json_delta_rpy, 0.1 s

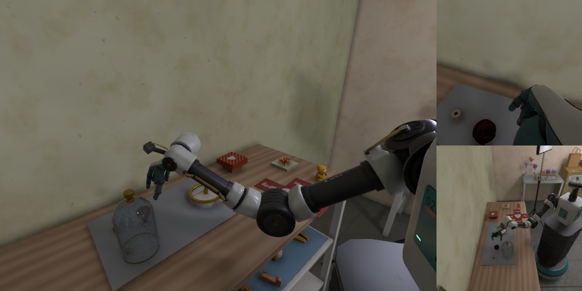R 714 -244 124, 27 32 -91, 76 -65 -1, 41, tips 15 8 124, 15 85 125, 6 44 74, -10 40 66, -22 39 60. Base. Camera 321 293 540, 25 -89 -38, -97 -26 -3

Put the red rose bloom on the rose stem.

{"arm": {"position": {"x": 2.6, "y": 2.8, "z": -1.3}, "rotation": {"roll": 0.0, "pitch": -0.1, "yaw": 0.2}}}
